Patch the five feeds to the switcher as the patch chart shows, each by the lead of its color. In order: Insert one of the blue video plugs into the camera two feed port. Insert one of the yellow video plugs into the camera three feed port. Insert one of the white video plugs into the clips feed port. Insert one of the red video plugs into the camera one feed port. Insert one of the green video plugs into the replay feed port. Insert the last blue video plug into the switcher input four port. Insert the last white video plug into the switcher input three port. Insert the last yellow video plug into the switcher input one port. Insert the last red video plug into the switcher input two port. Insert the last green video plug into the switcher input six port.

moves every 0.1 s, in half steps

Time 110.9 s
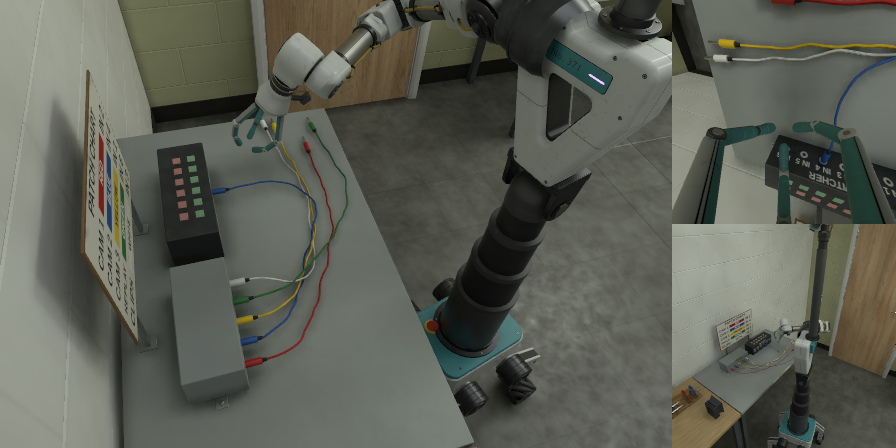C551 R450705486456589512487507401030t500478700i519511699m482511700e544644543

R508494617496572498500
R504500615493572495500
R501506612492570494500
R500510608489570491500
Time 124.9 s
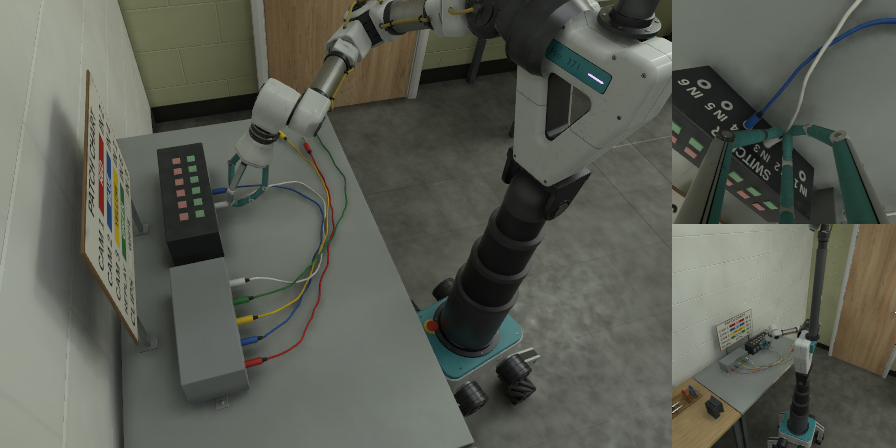C551 R444719445461591488553512416004t500491698i510505699m502505695e523648529

hold
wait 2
Rt500502499i497499498m494499502
R504498499t500494500i504503499m486503503
Rt500489500i509506500m482506503
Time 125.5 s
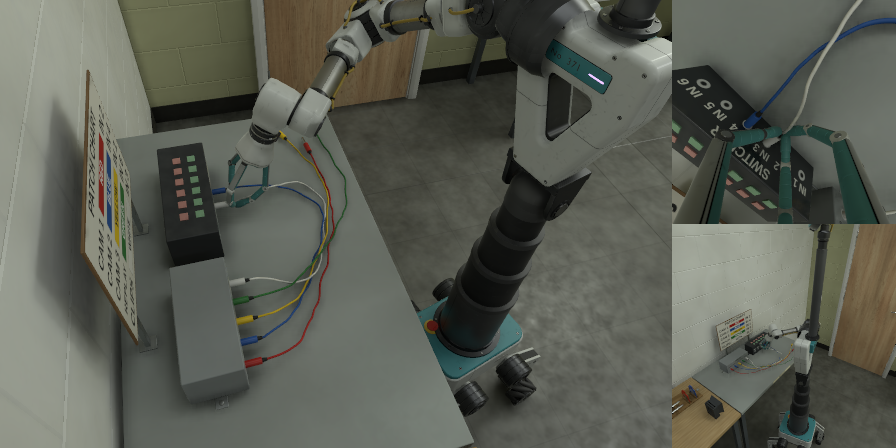C551 R444719444461591488553511416007t500489699i509506699m495504697e523648529

Rt500489501i510505501m486507502
Rm493504501
Rt500499500i502501500
hold
R503498500
R504496502
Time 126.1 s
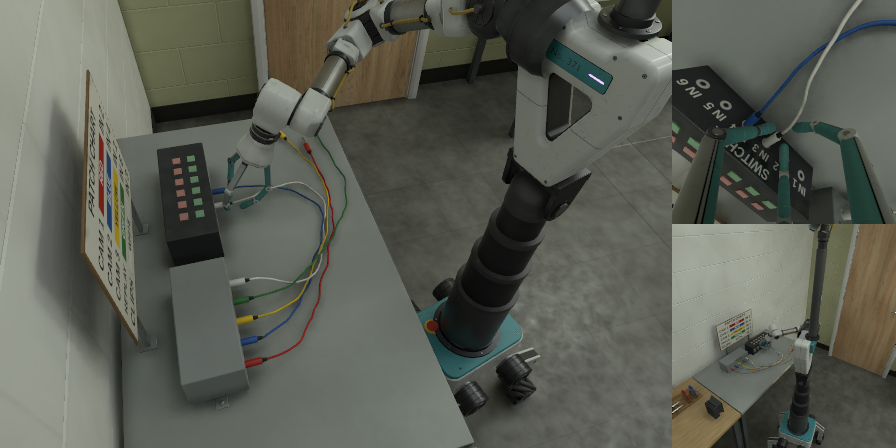C551 R445719445461591488553511416030t500479699i519511699m481511699e523648529

R507494502
R512484505
R519474510501504502500e508482519
R527464522500516503500e515476527
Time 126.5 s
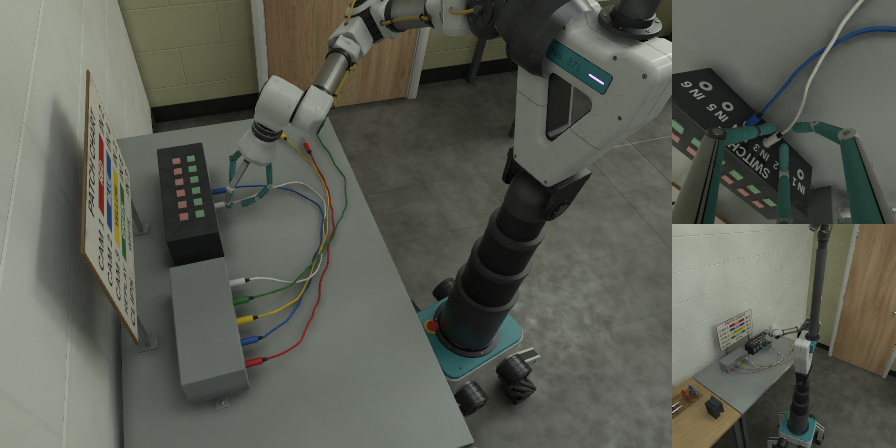C551 R446717446461591488553512416030t500479699i519511699m481511699e524646531

R533458535495532504500e522472531
R535454559492550507500
R538454584492564507500
R535458602494570508500e543452550
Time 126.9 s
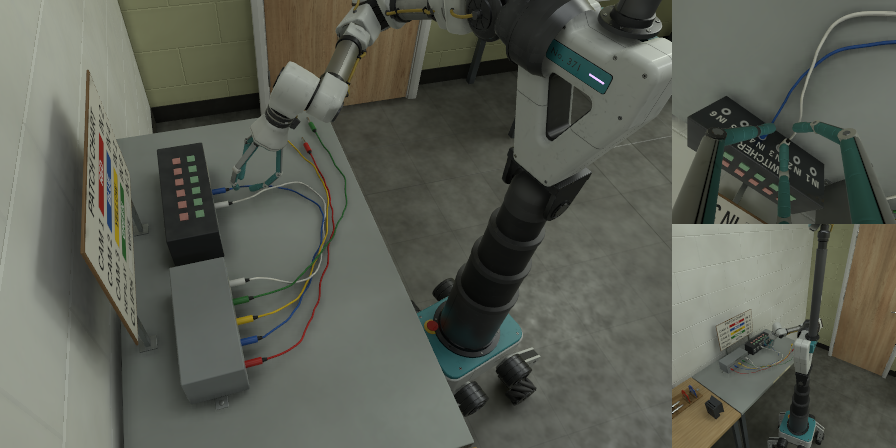C551 R451710455456590496530510405030t500479699i519511699m481511699e529640537

R531464613495574507500e552474542
R525474621495574504500e563502533
R521482626496576501500
R518488632497576500500
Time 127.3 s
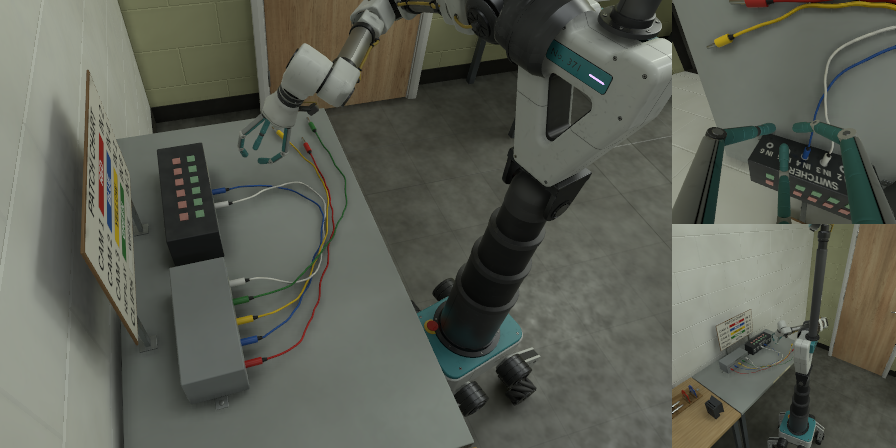C551 R455705476456589511487506401030t500479699i519511699m481511699e538639543

R515494632496576498500
R513500629495576494500
R510506626492574494500
R506512621489574491500
